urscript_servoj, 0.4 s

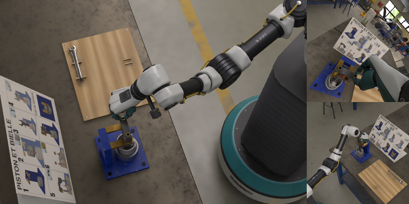R joints 76 9 54 -13 -91 23, 697 -377 232, 0 0 -100, 81 -58 0, 2, tips 15 35 124, 16 58 125, 6 46 70, -10 41 62, -21 41 56. Torso joints 271. Base. Camera 1172 132 1751, -34 -28 -90, -67 74 3
servoj([1.3264, 0.1635, 0.9442, -0.2285, -1.5911, 0.4065])
rq_move(251)
set_thumb([0.015, 0.035, 0.124])
set_index([0.016, 0.058, 0.125])
set_middle([0.006, 0.046, 0.070])
set_ring([-0.010, 0.041, 0.062])
set_little([-0.021, 0.041, 0.056])
set_torso([0.271])
set_base([0.000, 0.000, 0.0000])

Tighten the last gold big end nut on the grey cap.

servoj([1.3259, 0.1633, 0.9437, -0.2286, -1.5903, 0.4071])
rq_move(229)
set_thumb([0.016, 0.029, 0.124])
set_index([0.015, 0.063, 0.125])
set_middle([0.006, 0.045, 0.069])
set_base([0.000, 0.000, -0.0002])
